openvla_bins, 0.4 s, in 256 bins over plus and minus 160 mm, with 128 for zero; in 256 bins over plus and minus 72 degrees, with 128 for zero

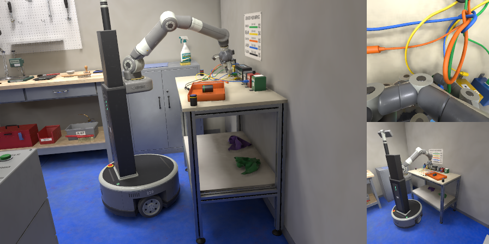R 329 -373 2262, 22 78 58, -22 -54 81, 15, tips 0 -17 167, 30 -53 61, 0 22 178, -30 -54 60. Base. Camera 1274, -8 -95 -30

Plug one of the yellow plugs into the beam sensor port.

127 125 132 128 128 128 26 128 128 128 128 128 128 128 128 128 128 128 128 128 128 128
